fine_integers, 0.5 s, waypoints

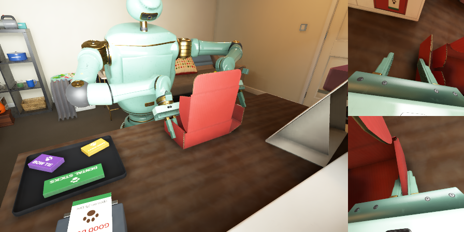R 567 -55 26, 62 0 -79, 0 -100 1, 9. L 553 285 73, 65 -9 -76, 0 -99 12, 60. Base. Camera 1083 -344 404, -78 43 -45, 48 88 0
56670,-5475,2615,29642,75,10210,906,55323,28462,7327,28407,646,10429,5976,0,0,0

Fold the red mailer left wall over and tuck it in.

56771,-5539,1539,29544,52,10550,0,55412,20676,8711,26040,1751,9499,7035,4,-2,-1
